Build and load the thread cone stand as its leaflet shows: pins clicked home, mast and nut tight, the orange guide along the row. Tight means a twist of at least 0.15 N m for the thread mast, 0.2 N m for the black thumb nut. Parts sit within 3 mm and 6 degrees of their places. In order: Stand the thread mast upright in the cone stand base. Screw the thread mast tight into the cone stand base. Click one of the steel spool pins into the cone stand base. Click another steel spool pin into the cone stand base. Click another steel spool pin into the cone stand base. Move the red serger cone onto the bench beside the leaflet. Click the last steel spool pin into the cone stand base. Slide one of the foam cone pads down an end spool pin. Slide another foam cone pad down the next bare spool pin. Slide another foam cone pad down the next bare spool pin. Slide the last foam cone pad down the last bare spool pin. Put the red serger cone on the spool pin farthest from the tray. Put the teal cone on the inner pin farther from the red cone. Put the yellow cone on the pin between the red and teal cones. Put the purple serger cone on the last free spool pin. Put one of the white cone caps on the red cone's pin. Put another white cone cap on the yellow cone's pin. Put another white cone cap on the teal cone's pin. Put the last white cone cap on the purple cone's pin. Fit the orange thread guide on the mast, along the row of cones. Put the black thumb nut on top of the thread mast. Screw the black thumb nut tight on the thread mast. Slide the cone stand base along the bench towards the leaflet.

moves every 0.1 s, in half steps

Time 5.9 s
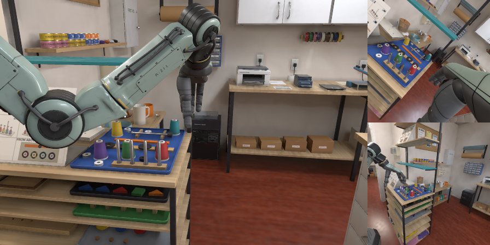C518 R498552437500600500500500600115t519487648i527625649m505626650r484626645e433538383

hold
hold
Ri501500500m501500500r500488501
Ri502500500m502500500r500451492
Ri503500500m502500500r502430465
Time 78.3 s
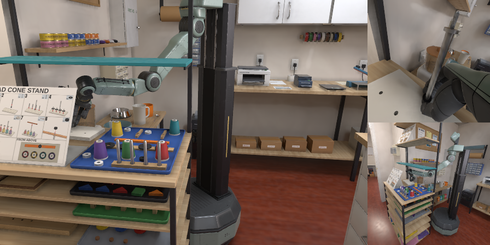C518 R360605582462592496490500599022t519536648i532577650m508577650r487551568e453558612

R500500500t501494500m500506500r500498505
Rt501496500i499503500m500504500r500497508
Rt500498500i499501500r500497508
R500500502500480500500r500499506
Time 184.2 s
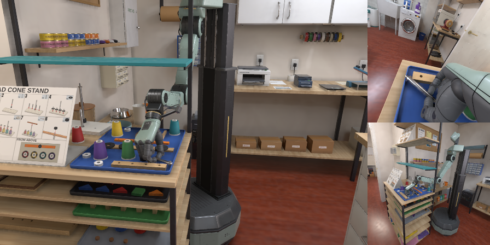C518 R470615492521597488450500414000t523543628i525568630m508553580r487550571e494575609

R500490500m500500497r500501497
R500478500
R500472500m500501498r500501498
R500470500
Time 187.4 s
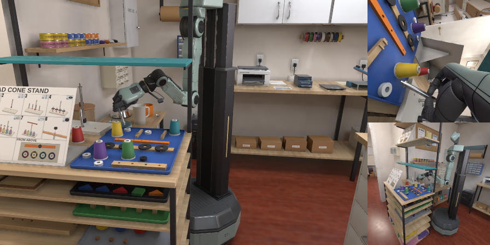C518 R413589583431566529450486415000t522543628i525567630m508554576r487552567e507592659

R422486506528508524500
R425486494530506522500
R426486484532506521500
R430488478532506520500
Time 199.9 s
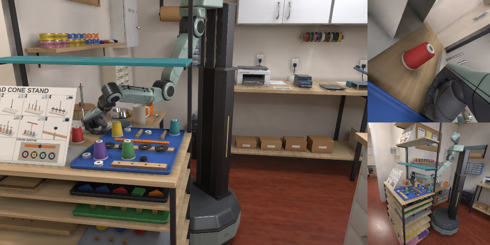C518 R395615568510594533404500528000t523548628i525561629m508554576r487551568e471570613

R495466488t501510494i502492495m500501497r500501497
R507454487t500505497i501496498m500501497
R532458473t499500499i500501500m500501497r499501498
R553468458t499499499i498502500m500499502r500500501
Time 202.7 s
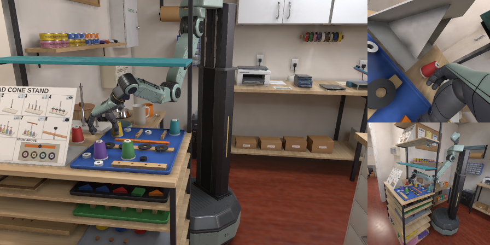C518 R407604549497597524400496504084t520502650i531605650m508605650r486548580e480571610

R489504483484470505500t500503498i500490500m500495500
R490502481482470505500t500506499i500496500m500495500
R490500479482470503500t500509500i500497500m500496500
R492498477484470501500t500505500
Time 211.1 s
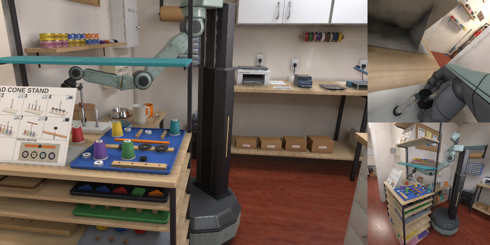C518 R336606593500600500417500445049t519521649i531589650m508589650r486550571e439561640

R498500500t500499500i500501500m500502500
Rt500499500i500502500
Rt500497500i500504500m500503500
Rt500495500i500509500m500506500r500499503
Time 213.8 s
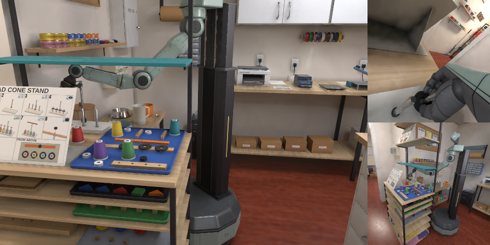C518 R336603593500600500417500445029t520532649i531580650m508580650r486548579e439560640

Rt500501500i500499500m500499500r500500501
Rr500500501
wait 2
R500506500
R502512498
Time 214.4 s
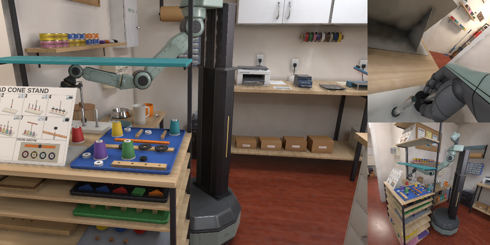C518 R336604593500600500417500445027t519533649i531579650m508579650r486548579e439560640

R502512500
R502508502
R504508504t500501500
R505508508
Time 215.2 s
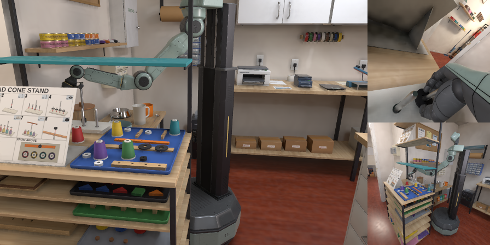C518 R337604594500600500417500445035t519530649i531583650m509583650r486548579e440561641

R500492498t499491500i500507499m500507500
R500486494t500499500i500501500m500501500
R500488496t501499500i500501501m500502500
Rt501496500i500504500m500504500
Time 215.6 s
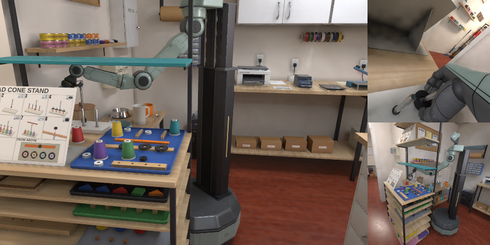C518 R337602593500600500417500445044t519525649i531588650m509588650r486548579e439561641

Rt500494500i500505500m500506500
Ri500504500
Rt500498500
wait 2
R500502496t500503500i500498500m499498500
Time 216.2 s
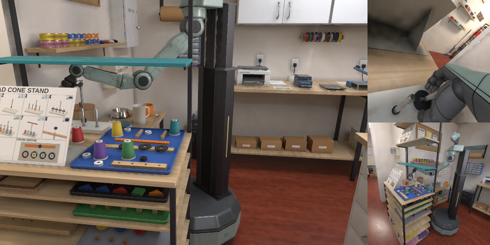C518 R337602594500600500417500445054t519520649i531592650m509593650r486548579e439561641

R499504492t500506500i500495500m499495500
Rt500509500i500492500m500492500
Rt500510500i500490500m500490500
Rt500503500i500495500m500495500
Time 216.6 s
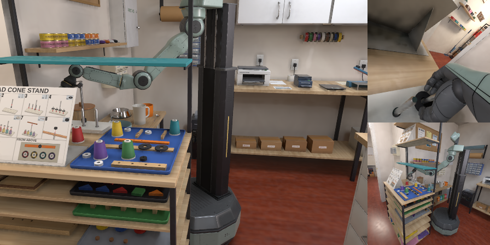C518 R337603592500600500417500445037t519529649i531584650m508585650r486548579e439560640

R500500500t500503500i500495500m500495500
Rt500499500i500499500m500499500
Rt500503499i500498499m500498499r500500499
Rt500501500i500499500m500499500r500500501
Rt500499500i500501500m500501500
Rt500502500i500499500m500499500r500500499
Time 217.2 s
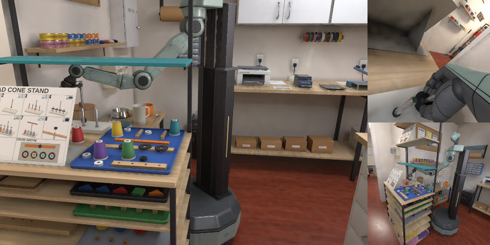C518 R337603592500600500417500445031t519531648i531580650m508581650r486548580e439560640

Rt500504499i500498499m500498499r500500496
Ri500497500
R500506500r500500496
R500512500m500499500r500500497
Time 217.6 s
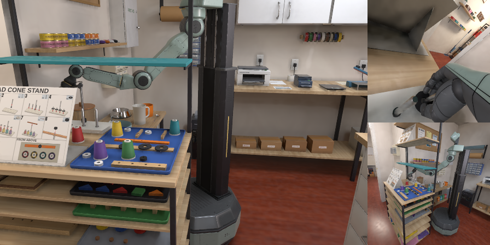C518 R337604592501600500417500445024t520535647i531577650m508578649r486549575e439560640

R500512502t500496501i500501500m500502501r500500504
R500508504t500500501i499500500m500500501r500500504
R500508506t500502500i500499500r500501500
R501508508r500500496
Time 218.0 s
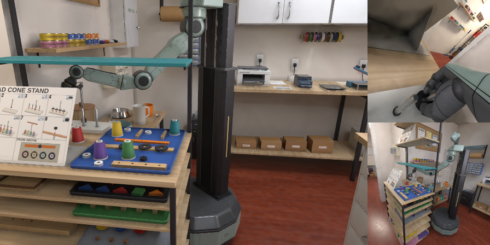C518 R336604593500600499417500445023t521536648i530577650m508578649r486549577e439560641

R501508510m500499500
R501508510m500499500r500500498
R500502506t499498500i500502500m500501500r500501500
R500494502t500493501i500506500m500506500r500500503
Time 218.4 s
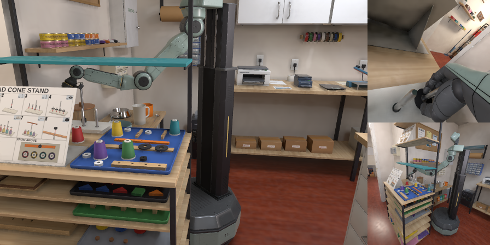C518 R337605594500600499417500445022t520536648i531577650m508578649r486549574e440561641

R500488496t500491501i500508500m500508501r500499506
R499484492t500497501i500503501m500502501
R500490494t500497500i500503500m500502500
R500496498t500495500i500505500m500505500
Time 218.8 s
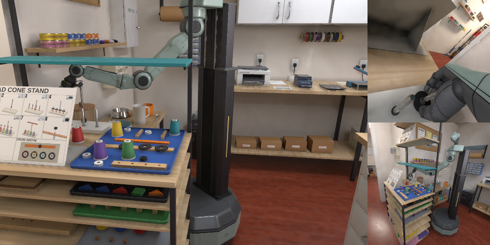C518 R336602593500600500417500445036t520529649i531584650m508584650r486548580e439560641

Rt500491500i500509500m500509500
Rt500492500m500508500
Rm500504500
hold
Ri500501500
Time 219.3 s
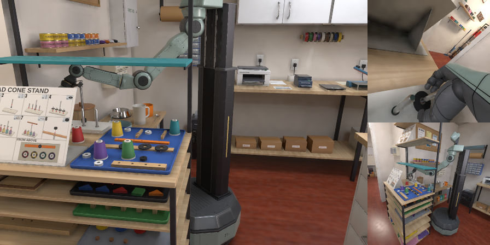C518 R336602593500600500417500445054t520520648i531593650m508593650r486548580e439560641

hold
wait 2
R500478500
R502454500t500498500i500501500m500502500
R508434495496496500500t500495500i500505500m500505500
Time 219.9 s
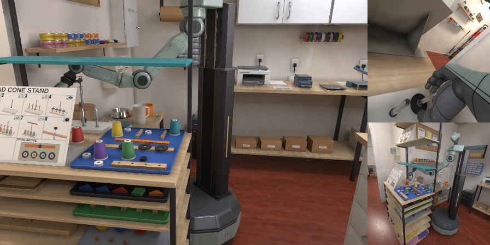C518 R337595593500600499417500444056t520519648i531593650m508594650r486548580e438560640

R517424487490490501500i500504500
R528422478482482503500
R542432471476476502500
R557444465474474502500
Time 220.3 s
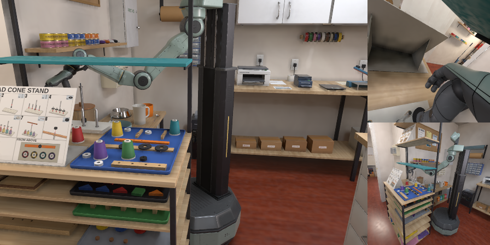C518 R343581588499599487424491435063t519515648i531597650m508597650r486548580e439561642

R567454464474474502500
R583472465478480500500
R596490470482486497500
R602502474484488495500
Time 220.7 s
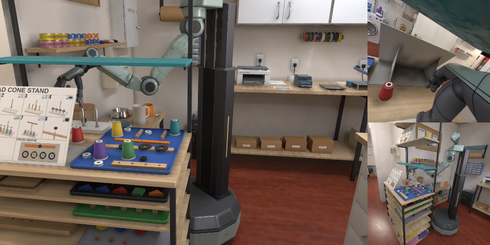C518 R363574580500595470436477427063t519515648i531597650m508598650r486548580e448569644

R604506473486490495500
R604510473488492497500
R604512473488492497500
R604514469490492497500
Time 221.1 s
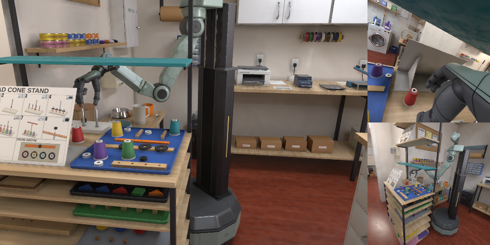C518 R387576573503592461440471426063t519515648i531597650m508598650r486548580e464580646

R600516466490494497500
R597520458492496499500
R594524452494498502500
R588528445496500504500
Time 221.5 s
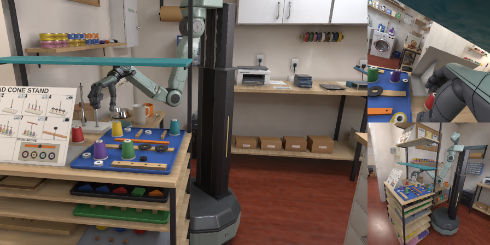C518 R405579565503590457441467426063t519515648i531597650m508598650r486548580e481587648

R583532439498500506500
R577536434501502508500
R573538430503502508500
R566542426509498507500
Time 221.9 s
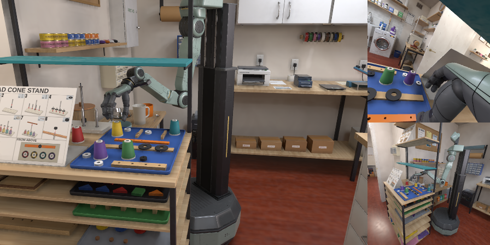C518 R424589548497591459443465426063t519515648i531597650m508598650r486548580e493590649

R558544423515492507500
R544540426521484506500
R533536431526480504500
R521532440528478502500
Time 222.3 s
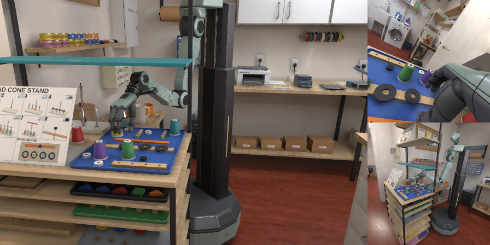C518 R434598533497597476454477414063t519515648i531597650m508598650r486548580e492588640

R514528451528476500500
R509524457528478500500
R505518463526480500500
R502514474518484499500
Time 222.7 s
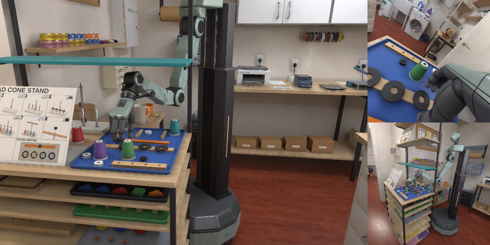C518 R436603525499600496468496405063t519515648i531597650m508598650r486548580e484581625

R501508484512488499500
R501502492
hold
hold
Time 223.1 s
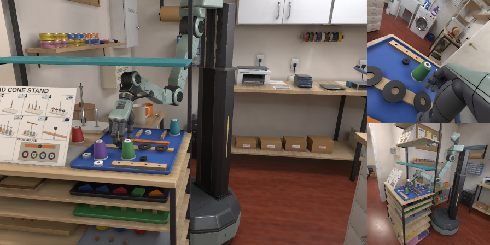C518 R436604523500600500472500404063t519515648i531597650m508598650r486548580e482579621

hold
R500512500
R500524500
R500526500
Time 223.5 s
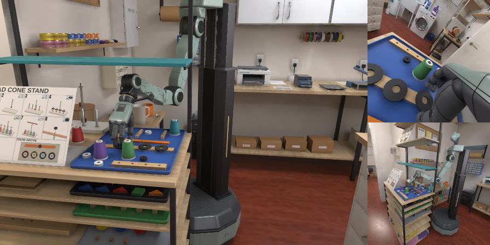C518 R436607523500600500472500404063t519515648i531597650m508598650r486548580e483579622

R498520498
R500512500
R500504500
hold
Rt500503500i500498500m500498500
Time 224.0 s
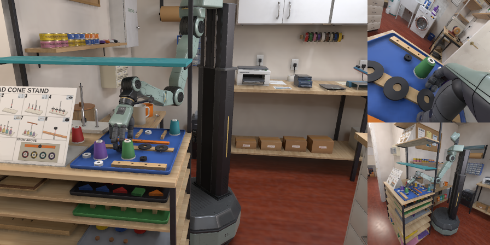C518 R436610523500600500472500404063t519515648i531597650m508597650r486548580e483580623

Rt500506500i500495500m500495500
Rt500506500i500495500m500495500
Ri500495500m500495500
Rt500504500i500494500m500495500
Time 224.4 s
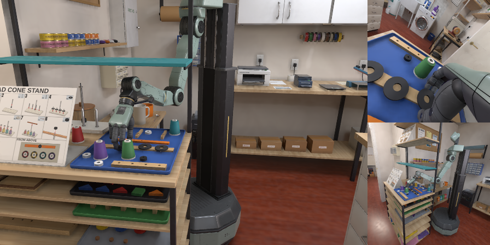C518 R436610523500600499472499404051t520521648i531591650m508591650r486548580e483580623

Ri500494500m500495500
Rt500499500i500499500m500495500
Rt500501500i500498500m500499500
Rt500505499i499497499m500499499r500501498
Rt500507499i499496499r500500496
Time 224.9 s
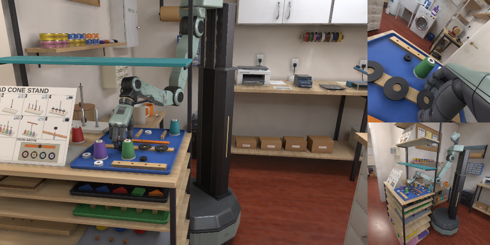C518 R436609523500600499472499404049t519520649i531588650m508588650r486548580e483580623

Rm500498499
Rt501506500r500500496
Rr500500497
Rr500501497
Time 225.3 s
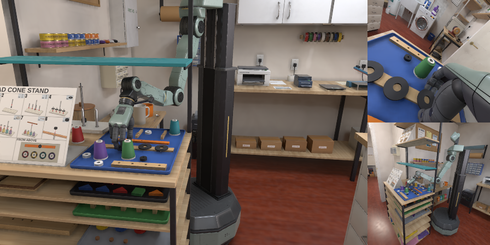C518 R436610523500600499472499404048t519521649i531588650m508588649r486548575e483580623

hold
R500498500
R500482500r500501498
R496466502
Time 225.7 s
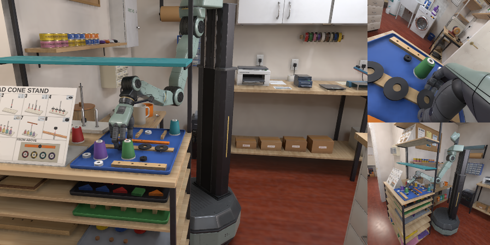C518 R436608523500600499472499404048t519521649i531588650m508588649r486549572e483579622

R479468510492500503500
R457480520484500505500
R434494533476502506500
R417498543471502508500
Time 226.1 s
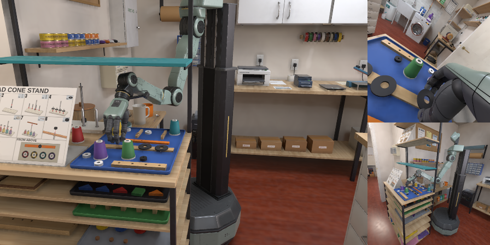C518 R429603526497600491472491404048t520521649i531588650m508588649r486550571e481581627

R418492553473500508500
R423480560479498508500
R431468566483498507500
R439460569486498505500
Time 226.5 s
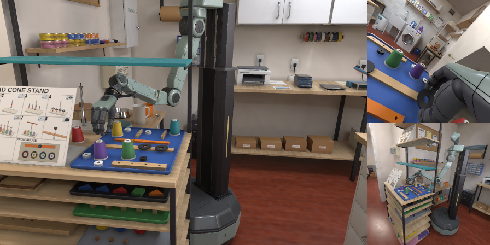C518 R411600537491596472474471408048t520521649i531588650m508588649r486550571e479584637

R444458571490496505500
R442458571490496505500
R439458569490496505500
R437460567495498506500
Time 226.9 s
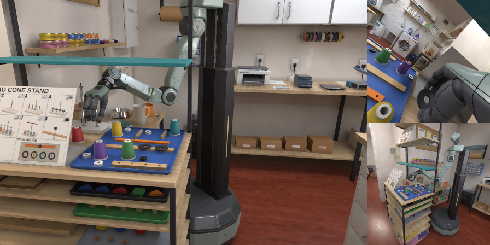C518 R396589555488592462478460411048t520521649i531588650m508588649r486550571e473583643

R433464562501500510500
R428470554507502511500
R422474548513504515500
R417478545518506519500
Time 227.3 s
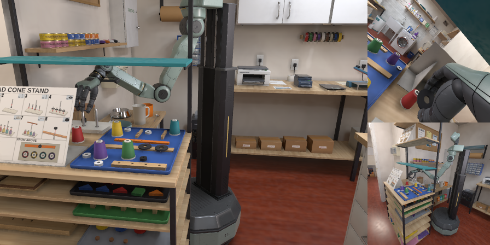C518 R379581567479592466481462409048t520521649i531588650m508588649r486550571e463579645

R417482541522508520500
R419486539524508518500
R427492540524506504500
R441498545523506488500
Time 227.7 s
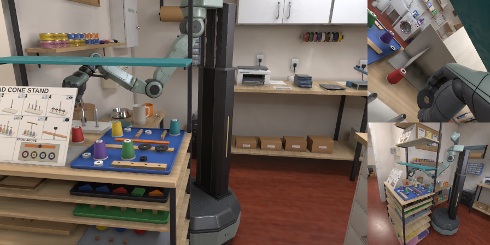C518 R361579578469593483480476405048t520521649i531588650m508588649r486550571e452572643

R459502541518506476500
R475506534516504471500
R482506532514504469500
R486508527510504471500
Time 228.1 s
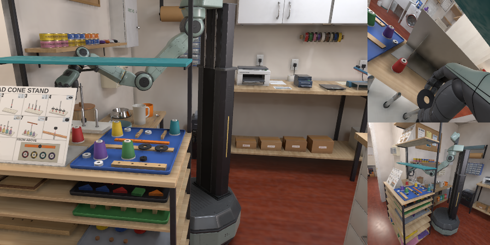C518 R355580586486599495474491404048t520521649i531588650m508588649r486550571e439561642

R489514519506502479500
R495518512505500488500
R498512506t499506499i500497500m500498500
hold
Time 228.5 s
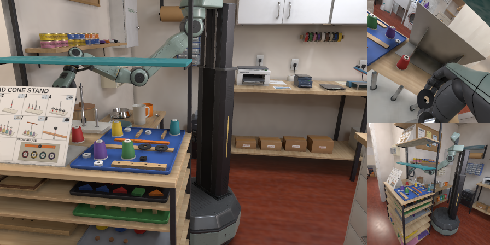C518 R354584590500600500472500404048t519521649i531588650m508588650r486550571e435556643

hold
hold
R500514498500498500500
R500532496500492500500
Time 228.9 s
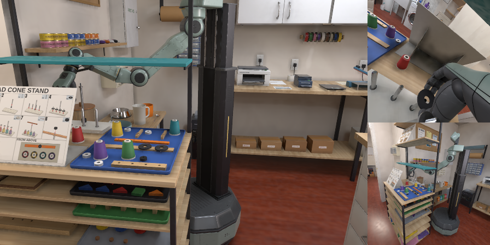C518 R354584590500600500473500404048t518522649i531588650m508589650r486550571e435557643

R502550496500482500500t502505499i500496499
R500558498500474500500
R500556500500470502500
R498546502500470502500
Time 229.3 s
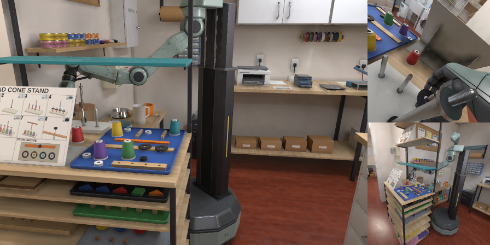C518 R354597589500600500491500400048t519521648i531588650m508588650r486550571e433554643

R500538502500476500500
R500528500500484500500
R502524500500490500500
R500520500500494500500t500504500i499498500
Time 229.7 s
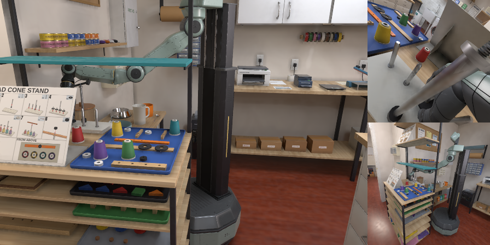C518 R354603589500600500505500400048t520521648i531588650m508588650r486550571e430550642

R500512500t500501500i500499500m500499500
Rt500499500i500501500m500501500
hold
Rt500499500i500501500m500501500
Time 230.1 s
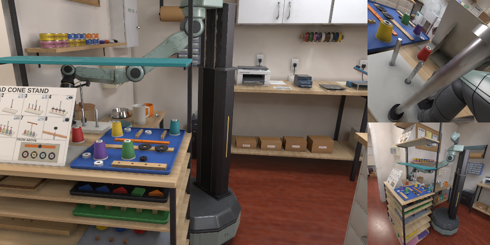C518 R354605589500600500506500400050t519520648i531589650m508589650r486550571e430550642

Ri500501500m500502500
Rt500497500i500503500m500503500
Rt500495500i500507500m500507500r500499503
Rt500496500r500499505
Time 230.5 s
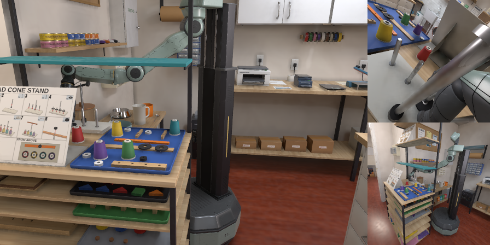C518 R354605589500600500506500400059t519516648i531594650m508595650r486549573e430550642

Rt500498500r500499506
Ri499501500r500499505
hold
Rr500500502
hold
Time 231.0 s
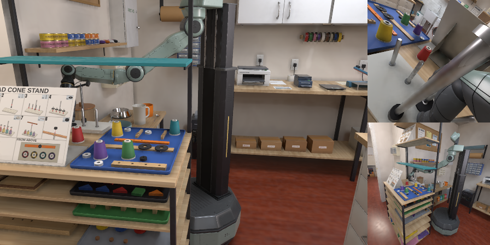C518 R354605589500600500506500400062t519515648i531596650m508597650r486548579e430550642

hold
R500490500
R500480500t500502500i500498500m500498500
R500486500t500506500i500495500m500494500
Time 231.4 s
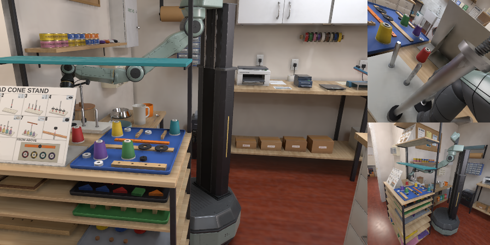C518 R354603589500600500506500400060t519516648i530595650m508596650r486548579e430550642

R500496500t500509500i500492500m500491500
Rt500511500i500490500m500490500
Rt500510500i500489500m500490500
Rt500509500i500495500m500494500
